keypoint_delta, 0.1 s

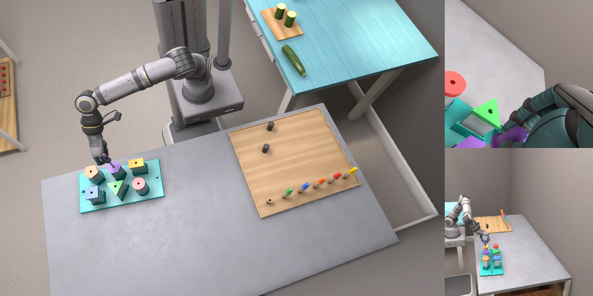R -372 973 393, 1 100 -3, -1 -3 -100, 8, tips 13 28 104, 21 48 105, 5 48 105. Base. Camera 1988, 4 91 41, 100 -4 0

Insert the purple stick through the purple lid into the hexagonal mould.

R502506499496500494497501509t501513496i498493497m499492497 B500500500
